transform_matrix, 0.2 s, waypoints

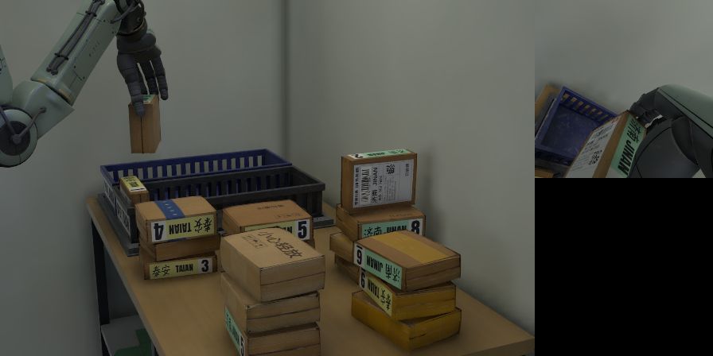R 471 208 261, 16 -8 -98, 44 90 0, 115, tips 20 -13 146, 27 131 145, 6 129 149, -16 125 145. Base. Camera -22 -1221 521, 46 84 -27, 88 -48 -1
matrix: -0.882 0.445 0.158 0.471 0.438 0.896 -0.079 0.208 -0.176 0.000 -0.984 0.261; gripper: 0.115; thumb: 0.020 -0.013 0.146; index: 0.027 0.131 0.145; middle: 0.006 0.129 0.149; ring: -0.016 0.125 0.145
base: 0.000 0.000 0.000

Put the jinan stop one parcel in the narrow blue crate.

matrix: -0.945 0.283 0.165 0.464 0.280 0.959 -0.040 0.270 -0.169 0.009 -0.986 0.253; gripper: 0.109; thumb: 0.018 -0.003 0.148; index: 0.027 0.123 0.148; middle: 0.006 0.118 0.151
